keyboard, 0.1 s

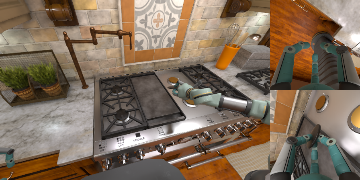R 268 479 553, -15 52 84, 9 85 -51, 2, tips 0 -16 146, 4 2 145, -6 2 145. L -440 449 95, 0 100 0, 27 0 96, 35, tips 0 26 147, 22 -12 147, -22 -13 147. Base. Head -14 41. Camera 587, 0 66 75, 100 0 0

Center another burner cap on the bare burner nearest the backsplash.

R> d10 f4 w23 e2 z13
